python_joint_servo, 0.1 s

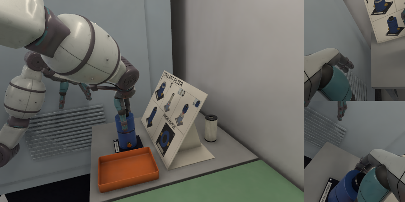R joints -14 123 20 99 -32 34 122, 714 -391 129, -1 -1 -100, 59 81 -1, 92, tips 22 2 153, 30 114 155, 5 114 154. L joints 55 -23 -22 121 -29 -115 6, 642 -74 161, 0 0 -100, -100 0 0, 119, tips 21 14 152, 30 -130 154, 6 -130 154. Torso joints 405. Base. Camera 332 -1002 481, 62 70 -36, 73 -68 -7
right.servo_j([-0.240, 2.154, 0.343, 1.727, -0.564, 0.586, 2.129])
right.gripper.move(0.092)
right.move_thumb(0.022, 0.002, 0.153)
right.move_index(0.030, 0.114, 0.155)
right.move_middle(0.005, 0.114, 0.154)
left.servo_j([0.965, -0.410, -0.385, 2.103, -0.502, -2.009, 0.106])
left.gripper.move(0.119)
left.move_thumb(0.021, 0.014, 0.152)
left.move_index(0.030, -0.130, 0.154)
left.move_middle(0.006, -0.130, 0.154)
torso.move(0.405)
base.move(0.000, 0.000, 0.000)

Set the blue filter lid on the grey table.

right.servo_j([-0.141, 2.227, 0.184, 1.813, -0.567, 0.373, 2.355])
right.gripper.move(0.075)
right.move_thumb(0.022, 0.012, 0.153)
right.move_index(0.030, 0.104, 0.155)
right.move_middle(0.005, 0.104, 0.154)
left.servo_j([0.966, -0.410, -0.386, 2.102, -0.503, -2.008, 0.106])
